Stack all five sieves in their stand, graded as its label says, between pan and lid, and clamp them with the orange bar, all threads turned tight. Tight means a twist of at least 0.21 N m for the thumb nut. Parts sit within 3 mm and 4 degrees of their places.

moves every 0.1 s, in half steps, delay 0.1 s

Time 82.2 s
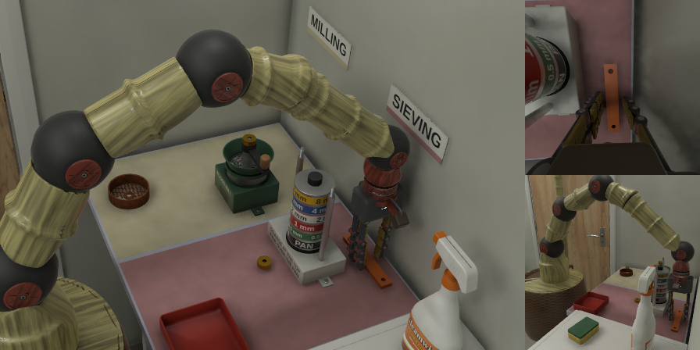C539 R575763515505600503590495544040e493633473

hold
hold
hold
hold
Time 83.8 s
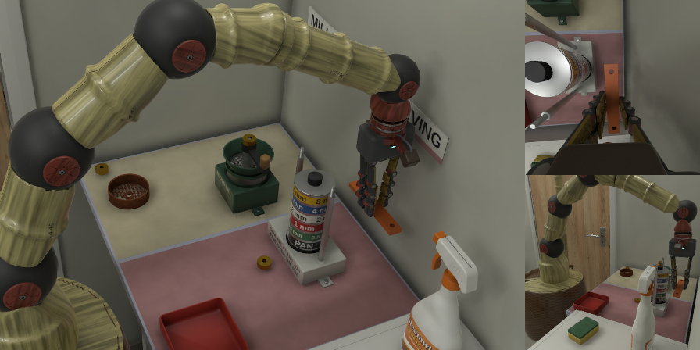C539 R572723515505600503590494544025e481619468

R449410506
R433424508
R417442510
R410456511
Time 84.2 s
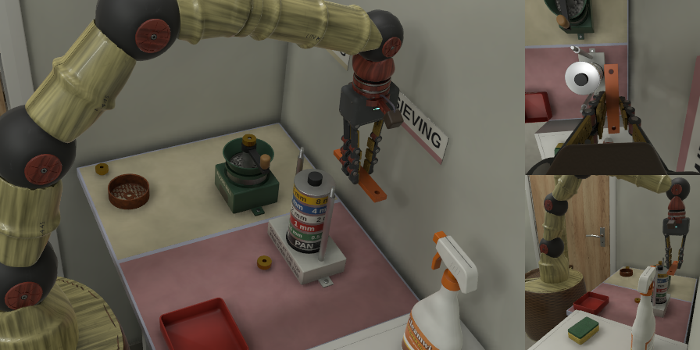C539 R561706517506600503589494544025e469611465

R415466511
R433486508
R455506504
R478516501
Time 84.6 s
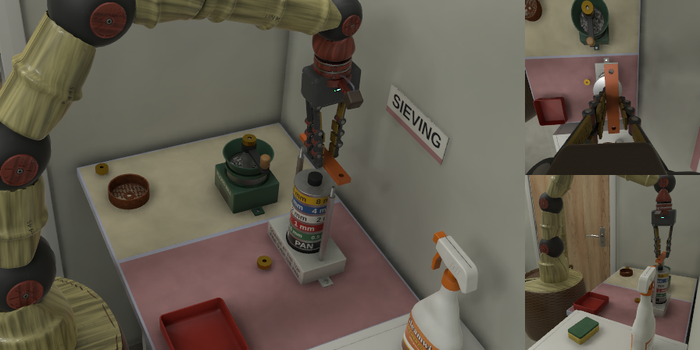C539 R544701519506600503590494544025e457605461

R494514499
R499506497
hold
hold
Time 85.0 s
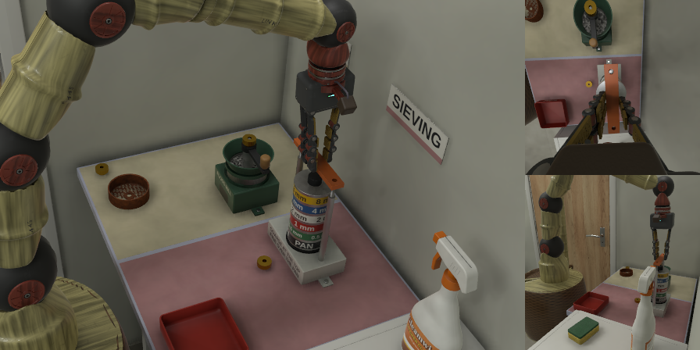C539 R543704520505600503590495544025e456605461

R499496497
R499498497
R499502497
R499504497
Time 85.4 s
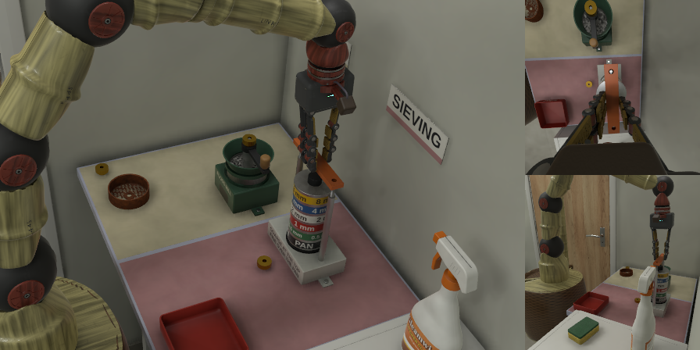C539 R543704520505600503590494544025e456605461

R499506497
R499506497
R500506496
R499504497
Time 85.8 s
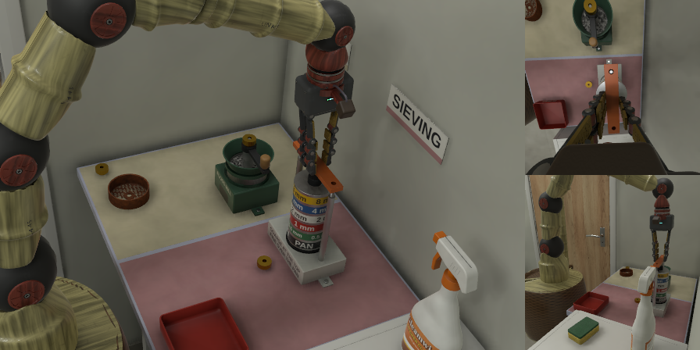C539 R543706520505600503590495544025e456605461

hold
R499498497
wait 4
R500496496
hold
hold
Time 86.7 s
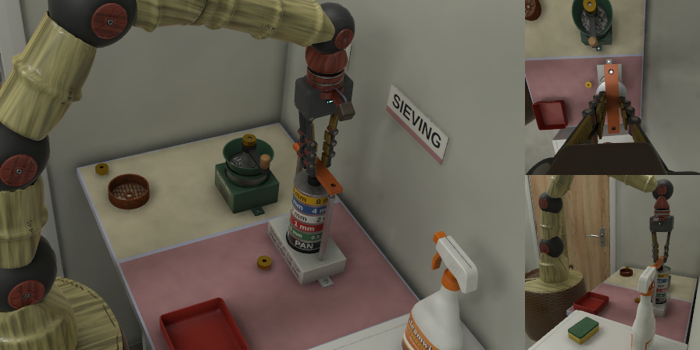C539 R543707519505600503590494544025e456605461

hold
R500504496
R500514496
R499516497
R499512497500498500516
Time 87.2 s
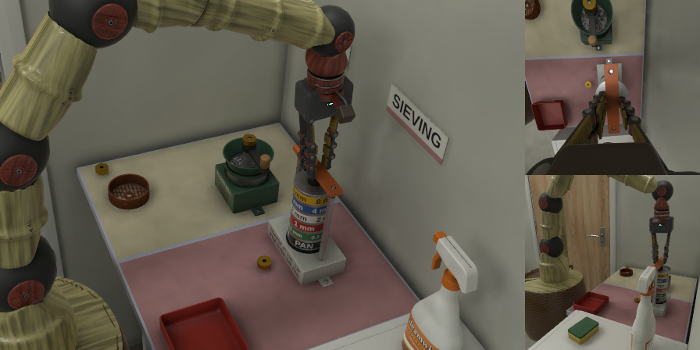C539 R543709519505600503590494544025e457605461

R499506497
R497504497
R499500497
hold
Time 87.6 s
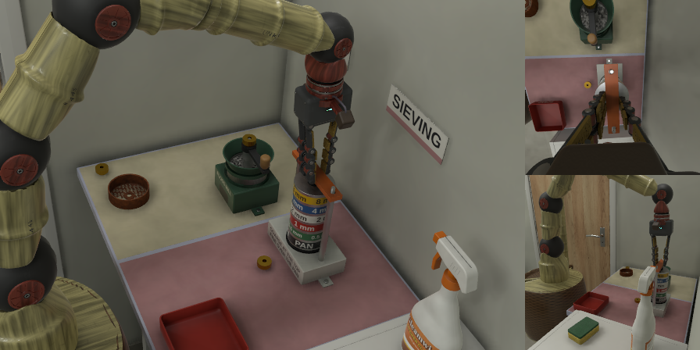C539 R543711519505600503589495545026e457606462

hold
hold
hold
hold
R499478497
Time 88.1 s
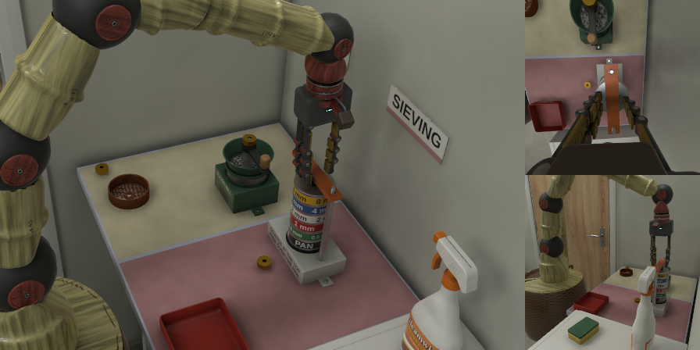C539 R543711519505600503589495545042e457606462

R496460494500502500506
R485452485500504500500
R472458475502508501500
R470474474502520501500
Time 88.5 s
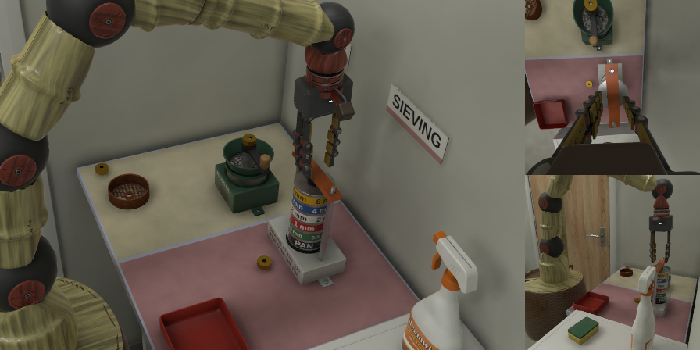C539 R542706518505600502590495544042e455604460

R473492477501532503500
R477506482498536504500
R481506483498538504500
R481506483500538504500
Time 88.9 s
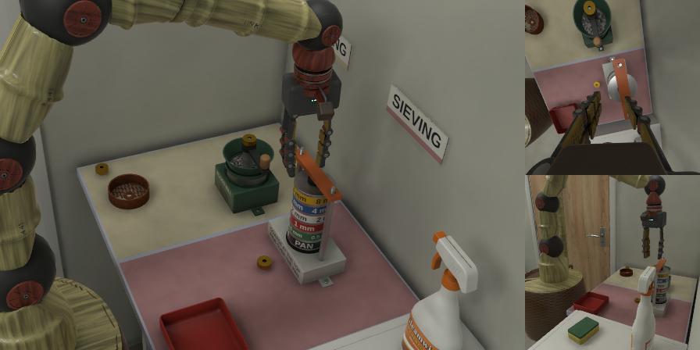C539 R536703514504600502597495526048e450602457

R481504483500538504500
R482506481499538502500
R481508483499538502500
R481508483499538502500
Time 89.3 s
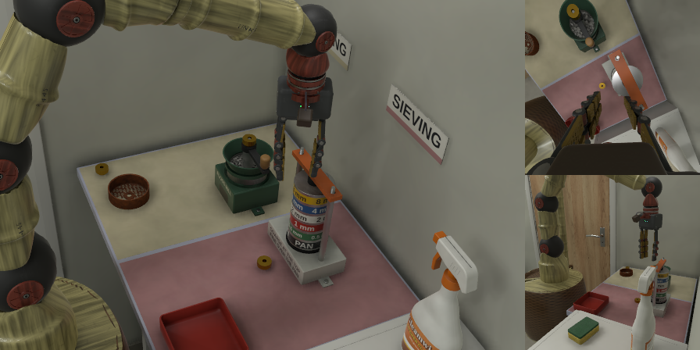C539 R533705511502600501600498498048e448602455

R481510483498538504500
R479512482498536504500
R477520482499534502500
R470546478500522500500
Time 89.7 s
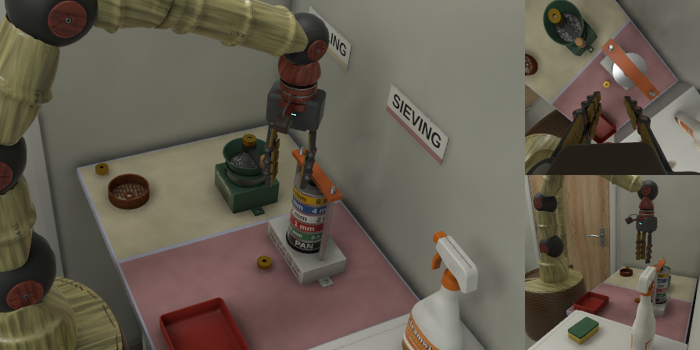C539 R529708508500600500596500471048e446601454

R463576475500510500500
R466596483
R478602495
R491604505
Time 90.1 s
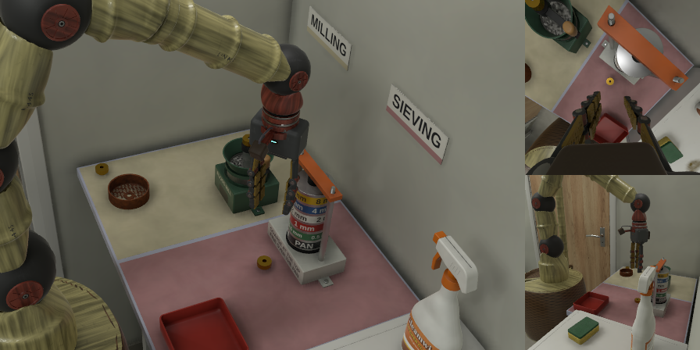C539 R522722504500600500592500461048e445602454

R498600510
R502582512
R502562510
R503540508
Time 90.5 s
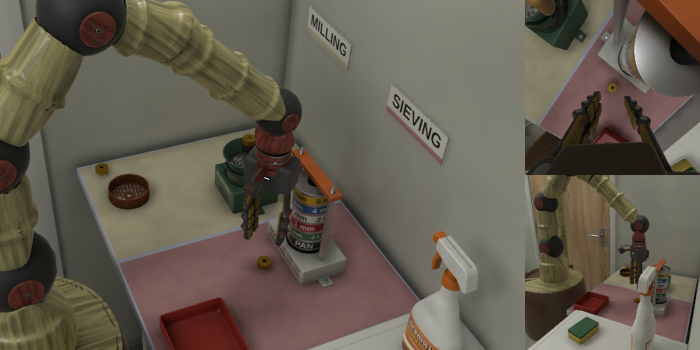C539 R521744506500600499592500461048e454608460

R501524503
R500510500
hold
hold
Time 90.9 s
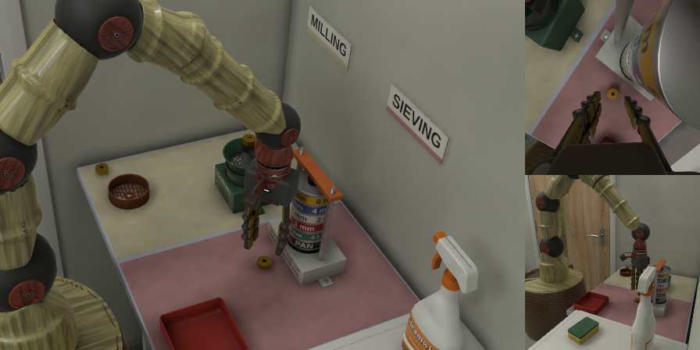C539 R522750508500600500592500461048e458610463

hold
R501518498
R502538496
R502550496
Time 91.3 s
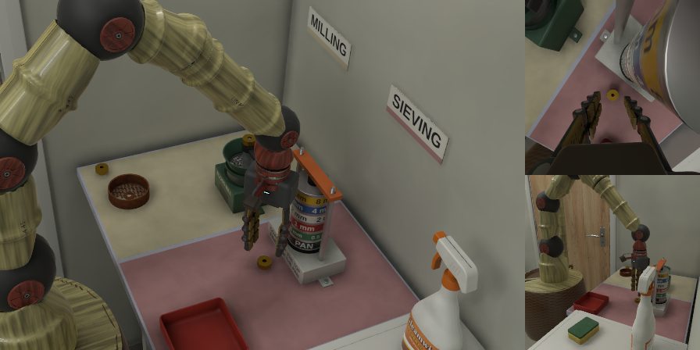C539 R522753508500600500592500461048e458611464

R501546498502500501474
R499534497
R499520497
hold
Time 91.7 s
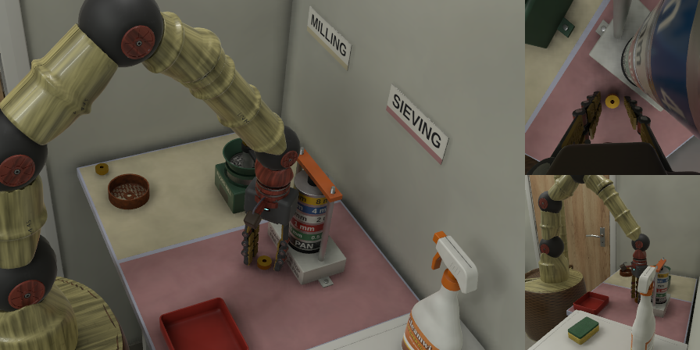C539 R522762508500600500592501461046e464615467

R499500497
hold
hold
hold
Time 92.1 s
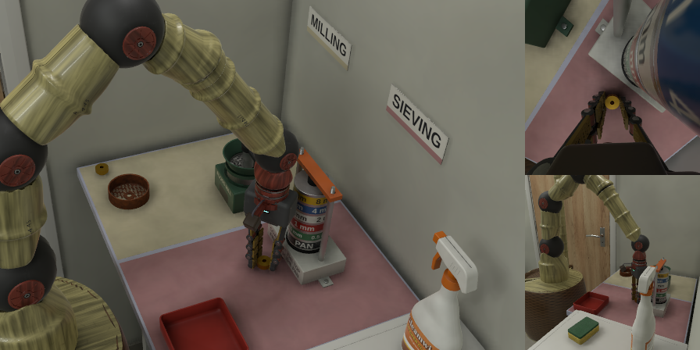C539 R522763508500600500592500461027e464616467

hold
R499478497
R499456497
R499430497
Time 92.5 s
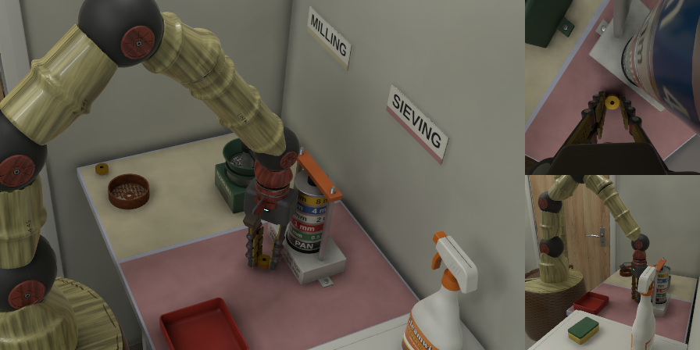C539 R522761508500600500592500461027e464615467

R499416497
R500398500
R502388501
R505384504
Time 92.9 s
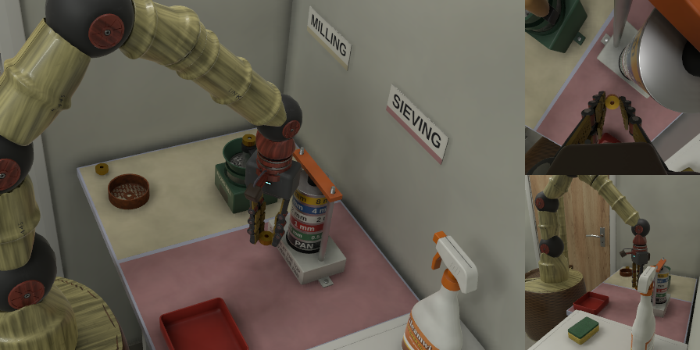C539 R522742508500600501592500461027e455609461

R507386509499498502500
R509398515500492500500
R511416516500486500500
R508442512500476500500
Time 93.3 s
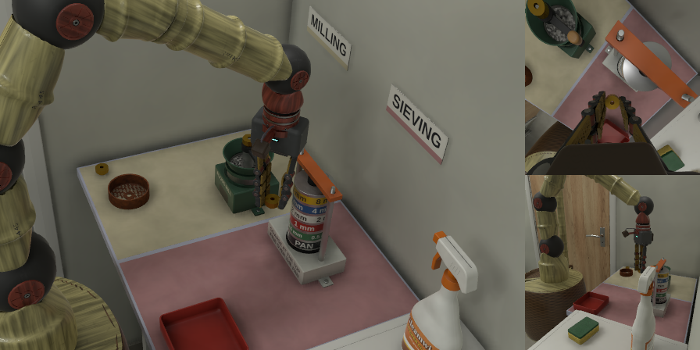C539 R524720510500600501593500464027e447603456

R505464509499466502500
R506476507500460500500
R506476507500460500500
R504476506500462500500
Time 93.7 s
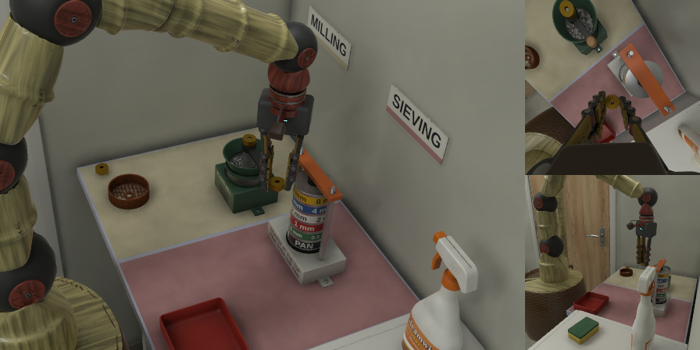C539 R525713513500600500599500488027e447602456

R504478506500462500500
R504482506500460500500
R506482507502460501500
R508482508502462501500
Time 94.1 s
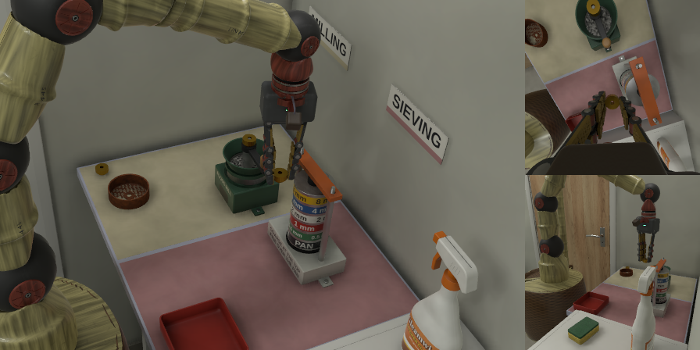C539 R526710515500600500599500517027e447602457

R508482508500462500500
R505484509500462500500
R504486511501462498500
R506486511503460499500
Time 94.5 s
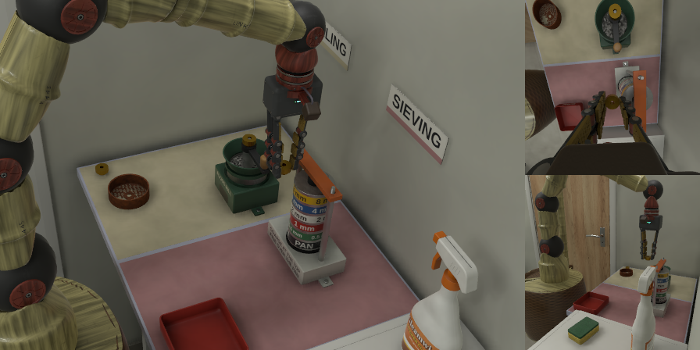C539 R528707517500600500590500543027e448602458

R509486510500460500500
R509488510500462500500
R508490512500462500500
R507488514502462501500
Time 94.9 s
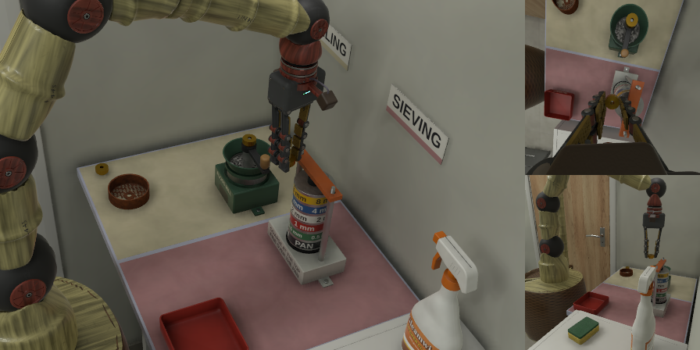C539 R529705520500600500574500567027e449603459

R507488514502460501500
R509490515500460500500
R510490513501462498500
R511488516501462498500
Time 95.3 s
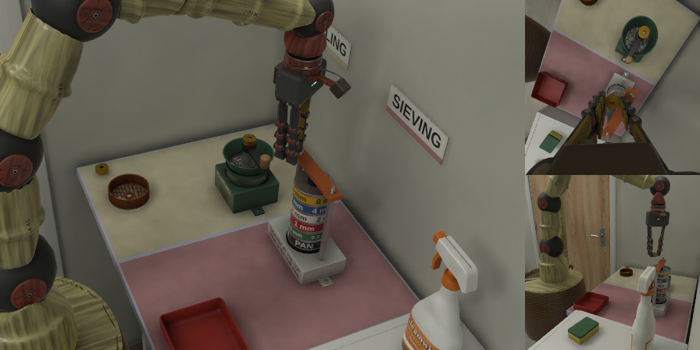C539 R531703524500600500552500586027e451603461

R511488516502462501500
R512488518500464500500
R515488522500468500500
R517494527500480500500
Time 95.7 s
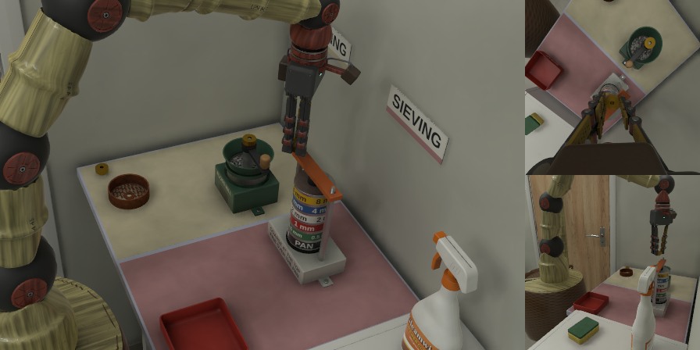C539 R534701528500600500527500596027e454604464

R518504529
R511512520
R504512506
R498506495
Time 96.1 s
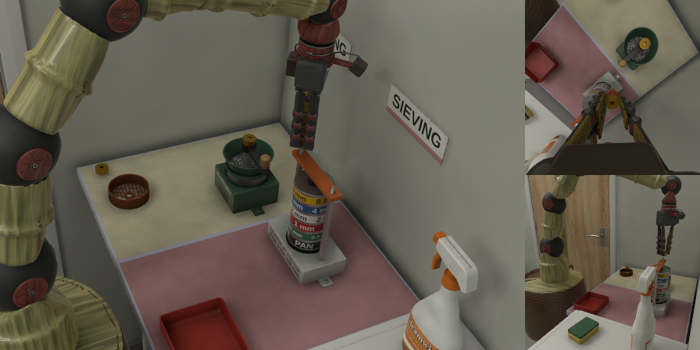C539 R537703533500600499521501598027e458607468

hold
hold
hold
hold
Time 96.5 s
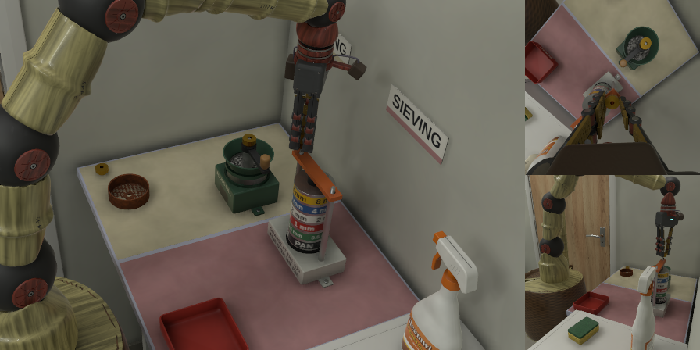C539 R537704533500600500522500598027e458607468

hold
R499502497500484500500
R498506499502470501500
R500508500502462501500
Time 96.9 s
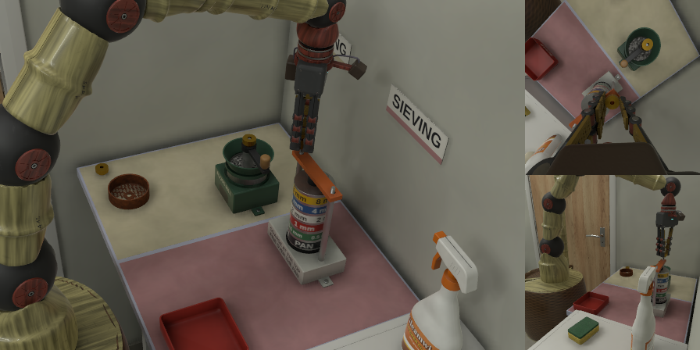C539 R537705533500600500514500599027e458607468

R501504498501462498500
R499504497501462498500
R499504497500462500500
R499504497500462500500
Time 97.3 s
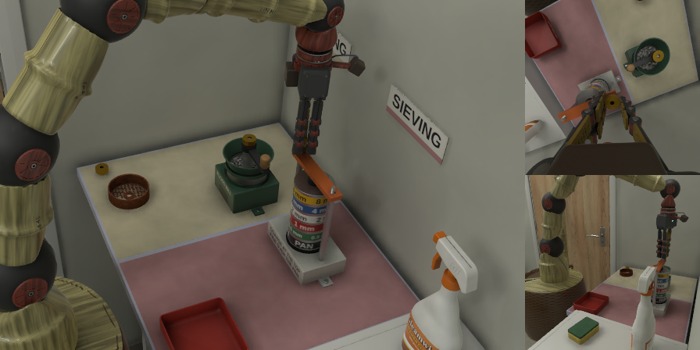C539 R537706533500600500487500599027e458607468

R499502497500462500500
R499500497502462501500
R501500498502464501500
R501500498500476500500
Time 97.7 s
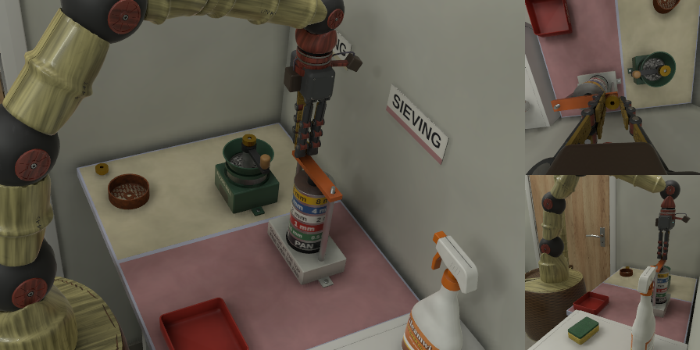C539 R537707533500600500460500592028e459608469

hold
hold
R499500497500546500500
R499500497500594500500
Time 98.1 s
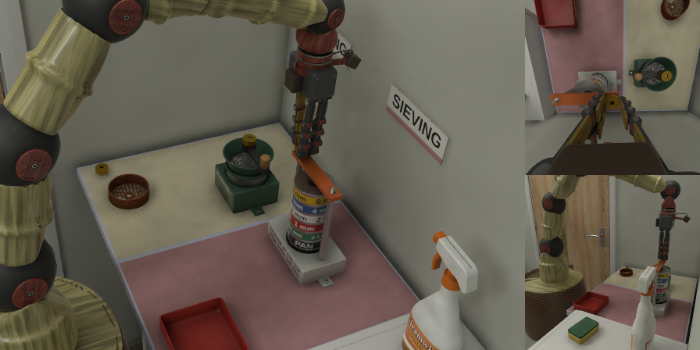C539 R537707533500600500456500590027e459608469

R500498496501616498500
R500498496501618498500
R499498497500618500500
R499498497500616500500
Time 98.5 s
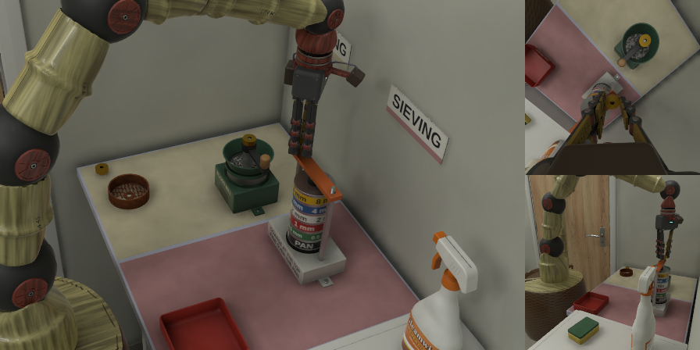C539 R537707533500600500536500593027e459607468

R499498497500616500500
R499498497500616500500
R499498497500616500500
R499498497500616500500
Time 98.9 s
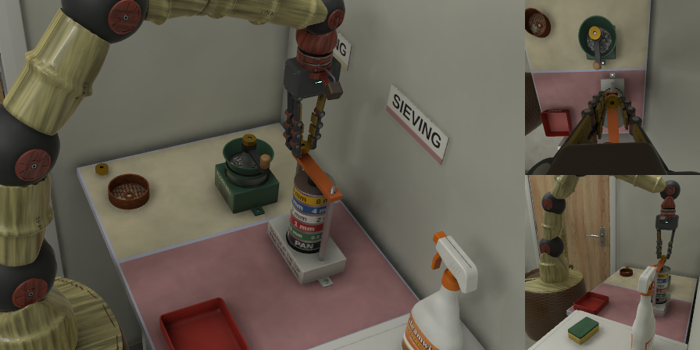C539 R537707533500600500593500536027e459608468

R499498497500616500500
R499498497500616500500
R499498497500616500500
R499498497500616500500
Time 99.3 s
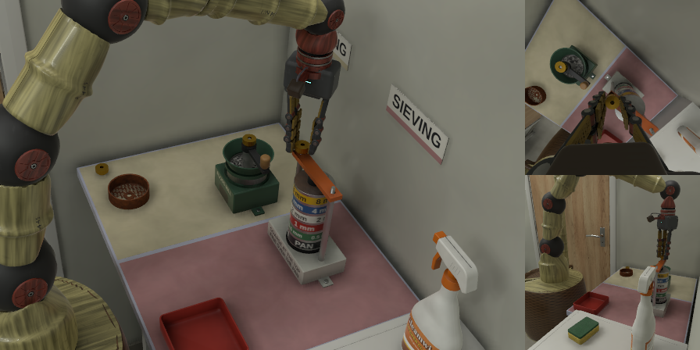C539 R537707533500600500589500455027e459608468

R499498497500616500500
R501498498500616500500
R501498498500616500500
R501498498498616499500
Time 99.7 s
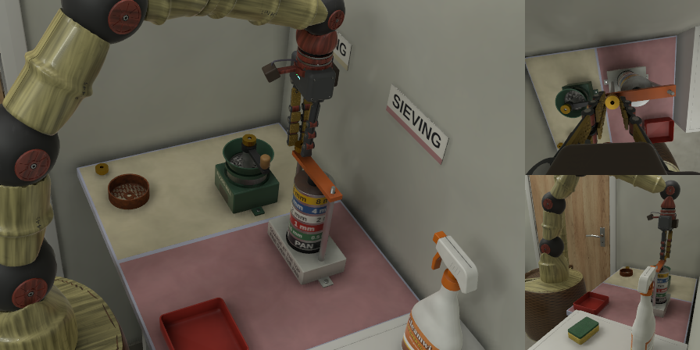C539 R536707533500600500526501403027e459608468

R501498498498616499500
R501498498498616499500
R501498498501616498500
R502498496501614498500
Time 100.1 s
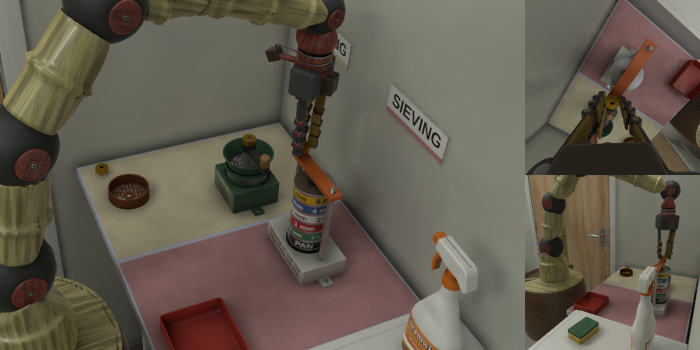C539 R536707533500600500446500416027e459608469

R502498496500614500500
R500498496498616499500
R500498496498616499500
R500498496498616499510
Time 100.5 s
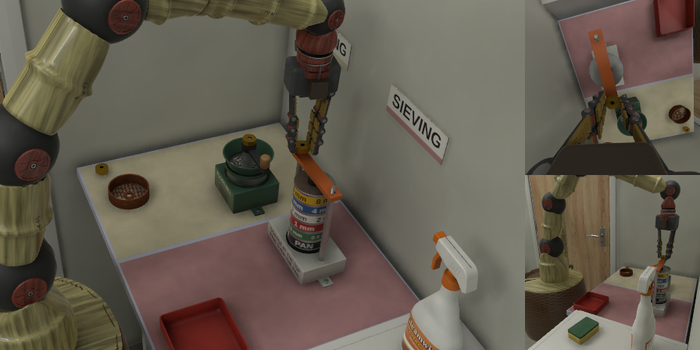C539 R536707533500600500401500484027e459608469

R500498496501616498509
R500498496501608498500
R499498497500570500500
hold
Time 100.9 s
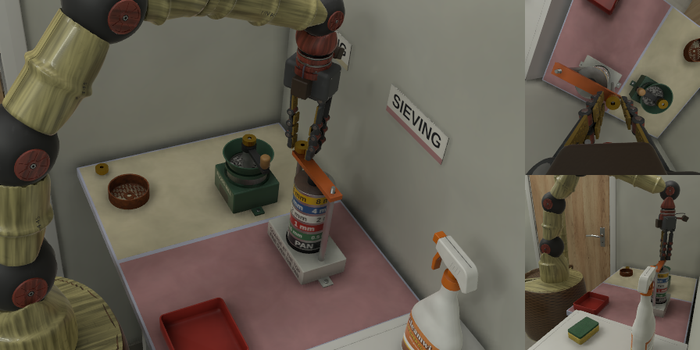C539 R537708533500600500419500558037e459608468

R498496499500504500500
R499496497
hold
hold
R500496496500454500500
